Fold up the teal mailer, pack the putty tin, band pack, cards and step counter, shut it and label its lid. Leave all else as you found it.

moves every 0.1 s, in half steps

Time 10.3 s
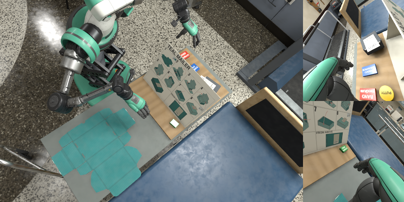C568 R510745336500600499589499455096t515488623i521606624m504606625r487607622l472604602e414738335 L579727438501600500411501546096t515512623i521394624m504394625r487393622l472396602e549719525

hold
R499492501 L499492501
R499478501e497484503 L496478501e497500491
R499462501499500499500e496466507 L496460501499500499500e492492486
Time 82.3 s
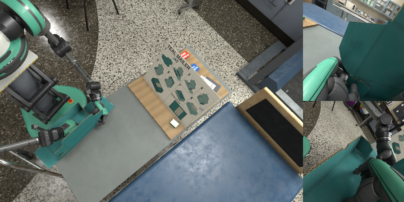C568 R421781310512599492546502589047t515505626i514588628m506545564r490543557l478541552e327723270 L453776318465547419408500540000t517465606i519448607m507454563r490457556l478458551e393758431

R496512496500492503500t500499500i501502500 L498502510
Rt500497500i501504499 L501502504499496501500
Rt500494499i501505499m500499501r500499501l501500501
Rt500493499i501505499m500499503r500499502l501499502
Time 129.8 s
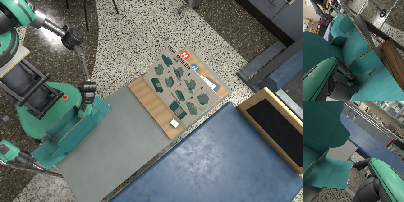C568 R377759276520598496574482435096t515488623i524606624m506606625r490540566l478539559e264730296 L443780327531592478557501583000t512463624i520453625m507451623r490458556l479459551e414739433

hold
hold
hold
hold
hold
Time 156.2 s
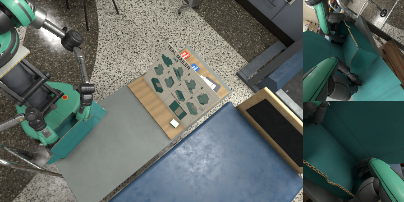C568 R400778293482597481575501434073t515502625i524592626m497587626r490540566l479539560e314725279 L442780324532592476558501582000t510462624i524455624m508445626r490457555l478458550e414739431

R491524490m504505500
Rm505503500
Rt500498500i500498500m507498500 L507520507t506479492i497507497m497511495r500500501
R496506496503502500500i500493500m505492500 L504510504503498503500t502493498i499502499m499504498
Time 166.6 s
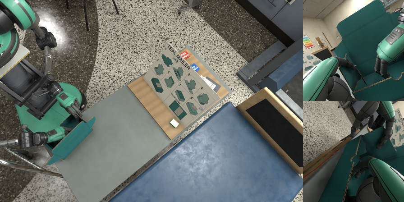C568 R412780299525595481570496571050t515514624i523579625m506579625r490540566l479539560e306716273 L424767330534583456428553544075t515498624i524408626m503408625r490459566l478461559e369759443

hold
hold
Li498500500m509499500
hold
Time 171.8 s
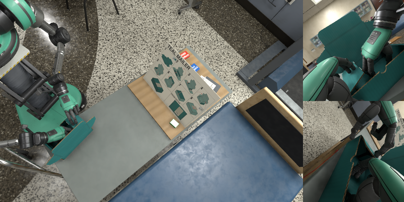C568 R413780299525595482570495571043t516521624i524577626m506579625r490540566l479539560e306716273 L422768325518588456453547575075t515498624i525408625m506408625r490459566l478461559e389754448

Rt503502500i501500500 L499514482543534509500
Rt503500500i501501500 L501518480552518512500
Rt503498501 L505520482556504517500i499500500
Rt503496501i502502500 L509520492552508512500i499498500
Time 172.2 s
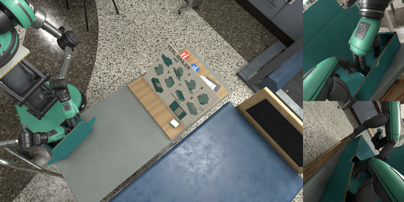C568 R413780299525595482570495571040t515523624i523578625m506577625r490540566l479539560e306716273 L422771323505599489460512591073t515498624i524412625m506408625r490459566l478461559e406746435

Rt503494501 L511520506544532504500i500496500
Rt503492501 L509518513531542499500i500496500m500501501
Rt503490501 L505512509516528499500
Rt503489502m500503500 Li501497500m500503501
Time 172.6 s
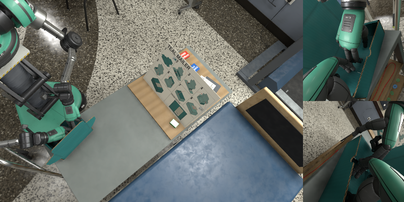C568 R413780299525595482570495571041t516522623i524577625m506578625r490540566l479539560e306716273 L423773326506600506481495598076t515498624i523408625m506406625r490459566l478461559e412741429

Rt503488502
Rt503487502i502503501 Lm500504500
Rt503486502m501502500 L510504502507512499500m500505500
Rt503485501i501503501 L522506510518538499500
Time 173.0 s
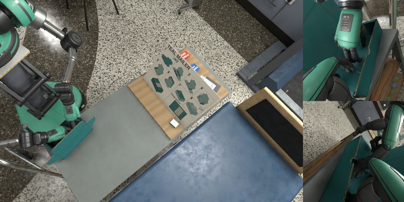C568 R413780299525595482570495571042t515521624i524577625m506580625r490540566l479539560e307716273 L424773327507599509488492599076t515498624i524407625m507406626r490459566l478461559e413740429

R493530495t503484501 L538506512527558500500m499505500
Rt503483501i501504501m500499500 L544502506530568500500i499500500m499505500
Rt503482500i501505500 L544496501528568499500i500501500m499505500
Rt503481500i501506500 L538492498524562500500
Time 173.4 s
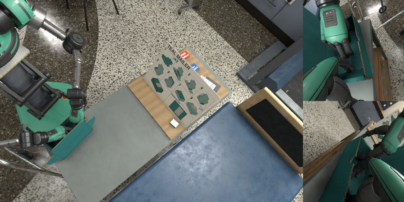C568 R413780299525595482570495572045t515518624i524577625m507579625r490540566l479539560e307716273 L432773329516596523535473590076t515498624i524407625m507407626r490459566l478461559e419731421

Rt503482500 L533494497520554501500i500501500
Rt504483500i501506501 L528496499514544504500
Rt504484500i501506501 L523500501510530502500m499505499
Ri501506501 L518502505506514500500i500501500
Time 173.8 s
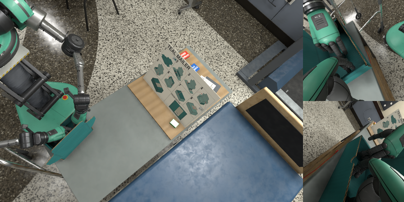C568 R413780299525595482569495572052t514511624i524578625m507579625r490540566l479539560e307716273 L436772329522594526559466573078t515498624i524405625m507405625r490459566l478461559e421725412

Rt504490501i501504501 L517504509504504499500
Rt502504500i500499500m500497499l500500499 L518506511i500504501m499508500
Rt502515499i500494499m499494498r500500497l500500497 L518508511503498497500i500507501m499510500
Rt503525497i499489499m499490498 L515508511m499512500
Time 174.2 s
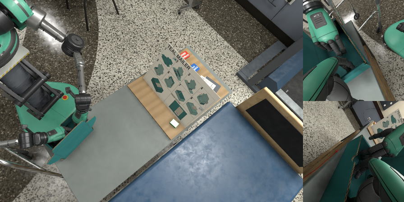C568 R413781299525595482570495572049t512514624i523581625m506575624r490540564l479539558e306716273 L437772330522594526560466572079t514498624i524403625m506404625r490459566l478461559e421724412

Rt504526496i500485498m499491498r500500497 Li499509501m499513500
Rt504517497i500489499m500496499r500500497l501500498 Li499509501m499512500
Rt502501500i501495500m500502501l501501498
Rt499481503i502505501m501510502r500501503l500500502 Li500508501m499511500
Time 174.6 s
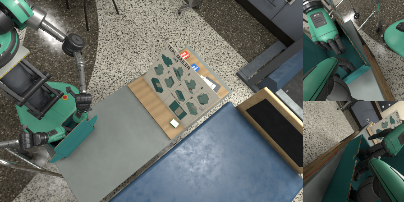C568 R413781299526595484569493572025t516533621i522575624m506571624r490540561l479540555e306716273 L438772330522594527560465573075t514498624i523408625m505409625r490459566l478461559e422724412

Rt499480503i502506502l500500502 Lm500510500
Rt500479503i503506502
Rt501481503m500502501r500500502l500500502 Lm500507500
Rt502482502 Li501504500m500506500
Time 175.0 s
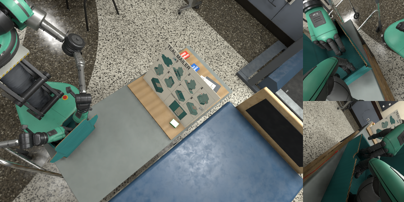C568 R413780299526595483569494572042t513521624i523577625m507579625r490541565l479539558e306716273 L438772330522594527559465573073t515498624i523410626m506410625r490459566l478461559e422724412

R495532494497500506500t503482501i503505501r500499501 L507500502i501503500
R497538494494498505500t504482501 L507496499500498500500m501505500
R496540493t504483501 L508492500i500503500
R493540493495500507500i502507501 L510494505i500502500
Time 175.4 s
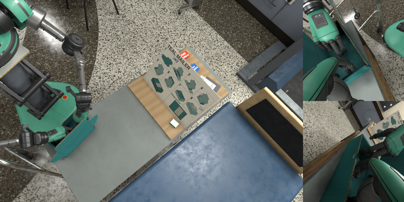C568 R413780299526595481569495572050t513512625i524576625m506579626r490540566l479539559e307716273 L438770331522594526559466573072t515498624i524410625m506411626r490459566l478461559e422724413

Rt505489500i502508501 L514500509m500503499
Ri502508501 L516502512i500501500
Rt506494500i502508501 L516504512m500505500
Rt506496500i502508501 Li499504501
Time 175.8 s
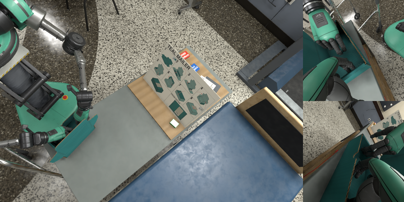C568 R413780299526595481569495572056t513508625i524578625m506579626r490540566l479539559e307716273 L439770332522594526559466573078t515498624i524405625m506405625r490459566l478461559e422724414

Rt506498500i502508501 Lm500508500
Rt506500500 Li499507501
Rt506501500 Lm500510499
Rt507502501 L506508497503500494500i500508501
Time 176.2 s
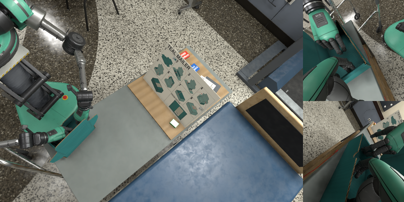C568 R413780299526595481569495573056t514508624i524579625m506579626r490540566l479539559e307716273 L439770332522594526559466573078t515498624i524405625m506406625r490459566l478461559e422724414

Rt507504501 L495510486506502486500i500509501m500511499
Rt507505501 L488514481508504479500m500510500
Rt507506500 L490522483511504476500
Rt507508500 L495524488513504475500m500502500
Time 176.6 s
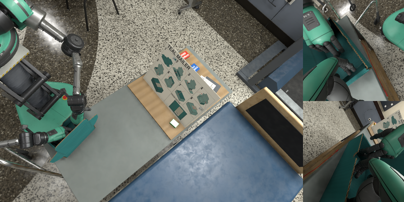C568 R413780299526595481569496573056t514508625i524579625m506579626r490540566l479539559e307716273 L436772329536588530556454569069t515498624i524413626m506415625r490459566l478461559e421724411

Rt507509500 L503520497514504477500i499500500m500500501
Rt507510500 L510516505512504481500i499499500m500499501
Rt508510500i501506501 L516514512509502486500i500498500m500498501
Rt508510500i501505501 L520514517506502489500m500498501
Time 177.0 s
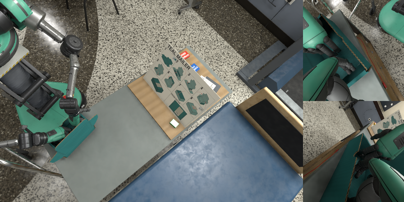C568 R412780298526595481569496573054t514511625i524581625m506579626r490540566l479539559e307716273 L436772329547582533552444565073t515498624i523409625m506410625r490459566l478461559e421723409

Rt508511499i501504501 L522514518508502490500i500499500m500499501
Rt508511499i501503501 L523514517509500492500
Ri501498501 Li501501501m500501501
Ri501494501
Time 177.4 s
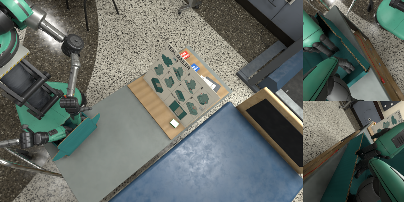C568 R414780299526595481569496572047t516521623i523588626m506579626r490540566l479539559e307716273 L438772331550580534551441563076t515498624i522407626m506407626r490459566l478461559e422723410

Rt507501501i501492501
Rt506498501i502490500 Li502502500m500503500
R495540491501500513500t506496501i502488499 L510510502500500500500
R498540491507500523500t506494501i502488499 L510506499498500504500
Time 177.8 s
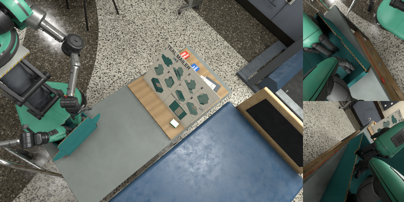C568 R414780299523596482569496572045t517522623i524587626m506579626r490540566l479539559e308716274 L439772331549580533551442564075t515498624i523407625m506408626r490459566l478461559e422723410

R499538490514500530500t505492502i501486499 L510504499498500507500i502502500
R498538489514500533500t505492502i501485499 L507504499500498503500m500502499
R495538491511500527500t504491502i501485499 L506504500i501503500m500502499
R489538491505500517500t503491501i500484499 L508502503
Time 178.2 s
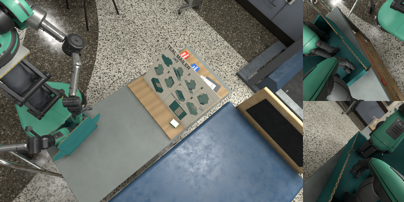C568 R415781299507600493569500572046t518519624i525581625m506579626r490540566l479539559e316717275 L439772331547582533552444564076t515498624i525407625m506408625r490459566l478461559e422723411

Rt502490501i499485499 L510500508
Ri499487499 L512498511i500505501
Rt501489501i499488499 L515498513i499506501m500504500
R486536491t501487501 L519500515i499508501m500506500
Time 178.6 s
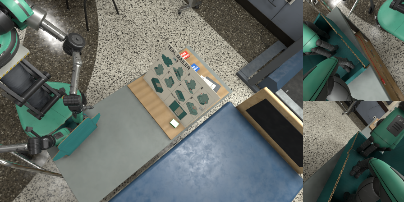C568 R415781299506600494570500572042t517520624i525576625m506579626r490540566l479539559e316717275 L440771333547582532553445565081t515498624i525402624m506403625r490459566l478461559e423723412

L518502514i499511501m500508500
R486536491t500485500i499493500 L515502511506498497500i499513502m500511501
Rt500484500 Li499515502m500512501
Rt499485500i499494500 Li499516502m500513501
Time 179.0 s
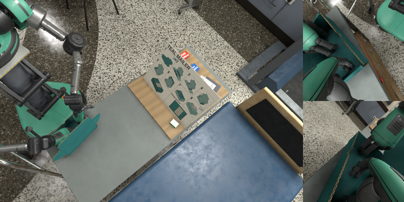C568 R415781299506600494570500572052t517511624i524576625m506579626r490540566l479539559e316717275 L441771334547582533553444564080t514498624i524403625m506404625r490459566l478461559e423722413

Ri499495501 Li499516501m500513500
Rt499494500 Li499516501
Rt499496500i499496501 L510502505i499516501m500512499
Rt499500500
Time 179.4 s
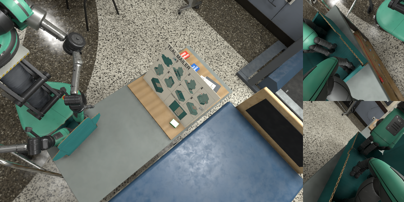C568 R415781299507600495570499572056t516506625i524576625m506579626r490540566l479539559e316717275 L441771334547582533552444564075t514498624i524407625m506409625r490459566l478461559e423723413

Rt499502500i499497500 Li499515501m501510499
Rt499503500
Rt499505500i500498500
Rt499506500 Lm500506500
Rt499507500i500498501 L511502503499500501500
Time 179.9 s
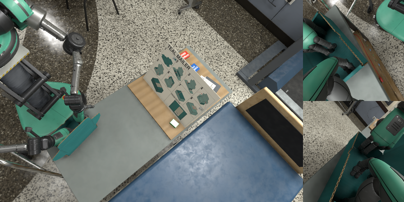C568 R414781299507600495570499572055t515508625i523577625m506579626r490540566l479539559e316717275 L441771334547581534552443564073t515498624i524409626m507411625r490459566l478461559e423723413

Rt499508500i500498501 L515502508494500503500m500505500e509498519
Rt499508500 L518502511490498509500
Rt499508500i500498501 L521502511488496516500i500511500m500504500
Rt499507499 L521506511489496518500m500504500
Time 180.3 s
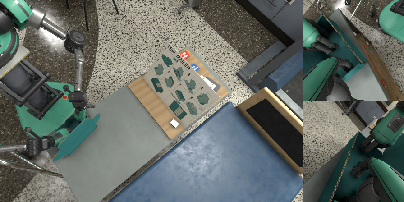C568 R414781299507600494570499572051t515513625i523578625m506579626r490540566l479539559e316717275 L442772335541587527556452568074t515498624i524409626m507410625r490459566l478461559e424723417

Rt499507499 L518514508495496515500
Rt500504499i500498500 L514520506501496510500m500504499
L514526506506496503500
Rt501499500 L514530506510498499500i499509500m500502500r500501502
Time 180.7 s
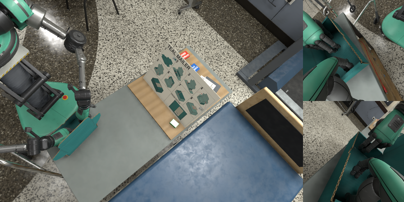C568 R414781299507600495570499572044t514519624i523579625m506579626r490540566l479539559e316717275 L442773335534591525559459570072t515498624i524411626m507411625r490460564l478461559e424724418

Rt501498500 L515534508m500501500
Rt502497501 L517534509i499507499m500499500
Rt502496501i501497501 L517532509510496502500i499505500
Rt502495501 Li499504500m500497500r500499505
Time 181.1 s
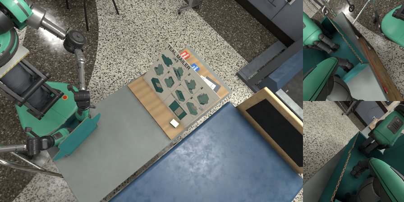C568 R414781299507600494570499572044t514520624i523579625m506579626r490540566l479539559e316717275 L442774334535590525559458569071t515498624i524413625m507411625r490461563l478461559e423724417

Li499503500m500497500r500498506
Rt503493501 L516530512i499502500
Rt503493500 Li499501500r500498507
Rt503492500i502497501 Lr500499506
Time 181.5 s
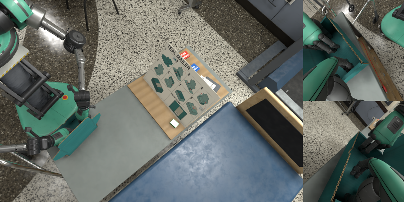C568 R414781299507600494570499572046t515518624i523579625m506579626r490540566l479539559e316717275 L442774335535590525559458569073t515498624i523412625m507409625r490461563l478461559e423724417

L517534509510494505500t500494500i500502500m500505500r500499504
Rt502494500 L515540508510492508500i501501500r500499503
R492534494497500506500t501495500i501499500 L511530506505492512500t500494500m500505500r500498503
R493528495498500504500 L506508500497494511500t500495500m500505500
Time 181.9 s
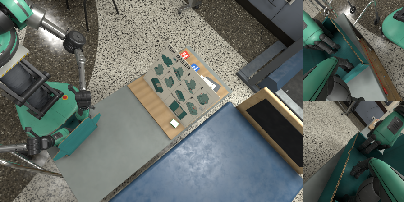C568 R415781299508600494570499572049t516514624i524577626m506579626r490540566l479539559e316717275 L442774334531592524560461570065t515493624i524412625m507413625r491461563l478461559e423724417

R496524496499500501500t500496500 L502498496492496510500t500495500m500505500
R496518498 L502494493492496510500t500495500m500505500
R494516497i501501501 L499494493494496508500t500496500m500499500
R494516497t499498501i501502501 L497496494495498507500t500496500
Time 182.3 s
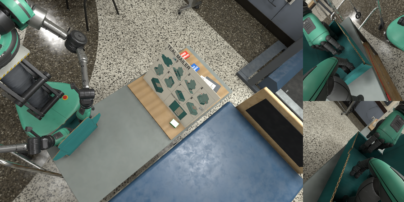C568 R415781299508600494570499571050t517513624i524576625m506579626r490540566l479539559e315717275 L442773333525595518560470574057t515487624i524412625m507418625r490459566l478461559e423726419

L497500494495500507500t500496500
Rt498498501i500502500 L499502496493500507500t500496500
Rt498498500i500503500 L499504496493500507500t500497500
Rt497498500 L499504496491500508500t500497500
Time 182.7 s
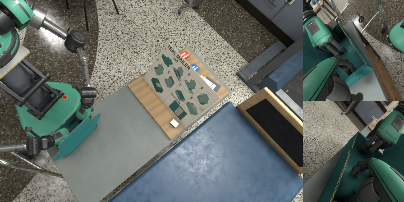C568 R415780299508600494570499571049t516514625i524577626m506579626r490540566l479539559e315717275 L441773332521597514562476575054t515483624i524412625m507415625r490459566l478461559e423727420

Ri500503500 L499504496490500509500t500497500
Rt497498500 L500506497490500509500
Ri500503500 L497506497490500509500t500498500
Rt497498500i500503500 L497506497490500509500t500498500
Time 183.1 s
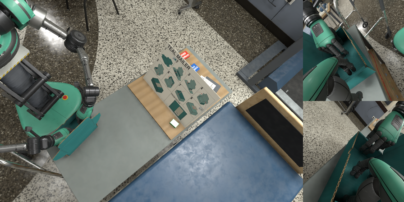C568 R415781299508600494570499571049t516514625i524578625m506579626r490540566l479539559e315717275 L440773332514599506563486576051t515480624i524412625m507415625r490459566l478461559e422728422

Rt497499500 L499506496490500509500t500498500
Ri501504500 L499506496490498509500t500498500
L497504497490498507500t500498500
L497504497491500505500t500498500
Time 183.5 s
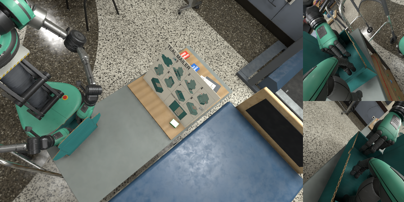C568 R415781299507600494570499571049t516515624i524578625m506579626r490540566l479539559e315717275 L439774331508600498563496578049t515478624i524412625m507415625r490459566l478461559e421731424

R497512500e500496500 L497502494494502505500t500498500
R496506498 L497504494t500498500
R497500497t497499500 L496502493t500498500
R499492499501498499500i500502501 L496502496t500498500
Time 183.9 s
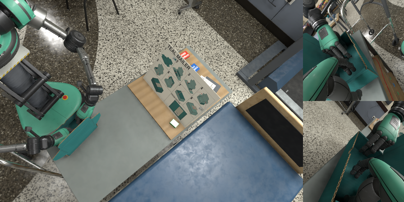C568 R414781299507600494570500571050t514514625i524580625m506579626r490540566l479539559e315716274 L438775330506600496564500577047t515476624i524412625m507415625r490459566l478461559e420731424

R499490501 L497500497t500498500
R499492501t501500500i500499500 Lt499498500
Rt502501500i500497500 Lt499498500
Lt500498500
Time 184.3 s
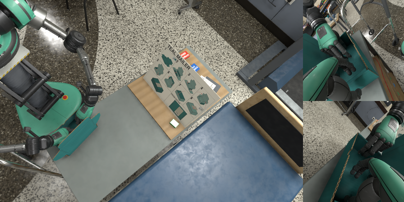C568 R414779299508600494569499572050t514514624i524580626m506579626r490540566l479539559e314716274 L438774329506600496564500577044t515473624i524412625m507415625r490459566l478461559e420731424

Lt500498500
Lt500498500
L499500501t500498500
L497500503t500498500
L497500503t500498500
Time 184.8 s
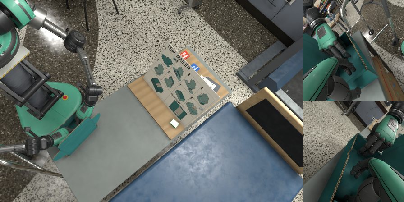C568 R414779299508600494569499572049t514515624i524579626m506579626r490540566l479539559e314716274 L438775330506600496564500577042t515470624i524412625m507415625r490459566l478461559e420731424

Lt500498500
Lt500498500
hold
Lt500499500
Lt500500499i500503500m500502500r500500499
Lt501492497i499507500m499506499r500500498l501500499
Lt500499500i500505500m500504500r499500500l501500500
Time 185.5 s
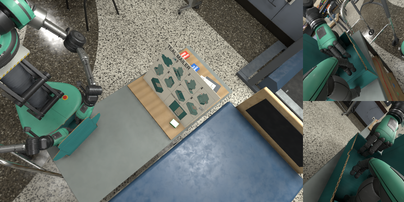C568 R414779299508600494569499572049t514515624i524579626m506579626r490540566l479539559e314716274 L438775330506600496564500577035t516467623i524415625m507417625r490459566l479461559e420731424

Lt499501501i500505500m500505500
R500500500 Li500505500m500504501r500500501
Lt499501500i500505500m500504500
Lt500498500i500505500m500504500
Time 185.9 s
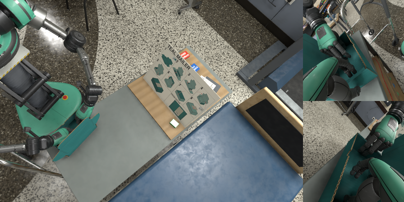C568 R414779299508600494569499572049t514515624i524579626m506579626r490540566l479539559e314716274 L438775330506600496564500577030t515467624i524422625m506423625r490460566l479461559e420731424

Li500505500m500505500
Li500505500
Lt500498500i500505500m500504500
Lt500498500i500504500m500505500
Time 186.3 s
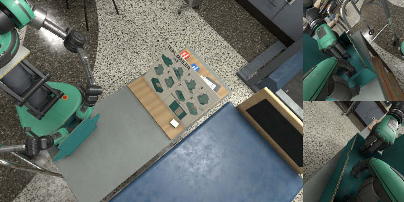C568 R414779299508600494569499572049t514515624i524579626m506579626r490540566l479539559e314716274 L438775330506600496564500577022t515465624i524428625m506428625r490459566l479461559e420731424

Lt500498500i500505500
Lt500498500i500504500m500505500
Lt500497500i500504500m500505500
Li500505500m500505500
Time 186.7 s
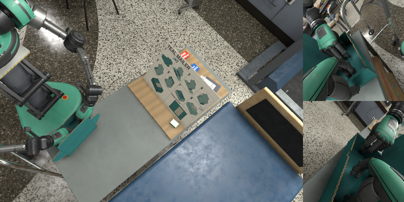C568 R414779299508600494569499572049t514515624i524579626m506579626r490540566l479539559e314716274 L438775330506600496564500577014t515463624i524433625m506434625r490459566l479461559e420731424

Lt500497500m500505500
Lt500497500i500505500m500505500
Lt500497500i500505500m500505500
Lt500501500i500505500m500499500
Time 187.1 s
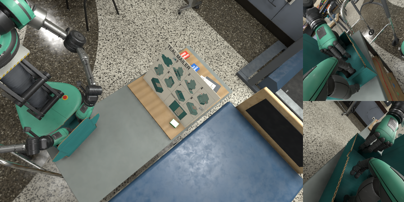C568 R414779299508600494569499572049t514515624i524579626m506579626r490540566l479539559e314716274 L438775330506600496564500577008t515461625i524438626m506439626r490459566l479461559e420731424

Lt501490496i499504498m500504498r500500499l500500499 B501502499
Lt502478491i498508497m499509496r500500497l500500497 B503509495
Lt504470486i498512495m499513494 B507520490
Lt503473487m499513494r500500497 B511530484
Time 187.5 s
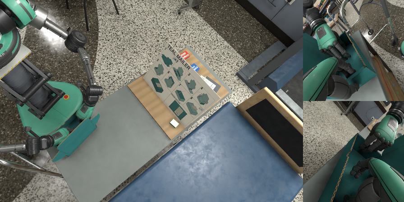C568 R415779299508600495571498571049t514515624i524579626m506579626r490540566l479539559e316716277 L439774330506600496565499576004t515458624i523439625m506439625r490460564l479460557e423731425

Li498514495m499514494r500500497l501499498 B514539479
Ll501499498 B517547475
Lr500500497l500499498 B520554472
B522558469
